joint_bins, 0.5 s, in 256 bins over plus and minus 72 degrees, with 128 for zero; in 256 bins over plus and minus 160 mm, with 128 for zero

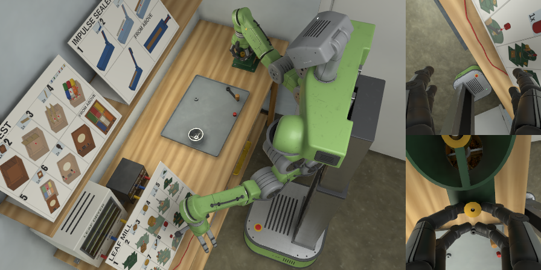R joints 36 -6 78 39 122 145 -84, 448 -462 128, 0 0 -100, -99 17 0, 25, tips 19 -21 146, 18 20 146, -18 10 142, -18 -11 142. L joints 48 -38 94 62 107 163 -156, 310 450 148, 0 0 -100, 82 -58 0, 126, tips 18 74 147, 18 -74 147, -18 -74 147, -18 74 147. Torso joints 750. Base. Camera 37 808 1580, 25 -46 -85, -93 -36 -8

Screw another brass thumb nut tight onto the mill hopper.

128 128 128 128 128 128 128 70 127 124 129 128 133 129 128 140 132 128 118 131 128 128 128 128 128 128 128 255 128 128 128 128 128 128 128 128 128 128 128 128 128 128 128 128
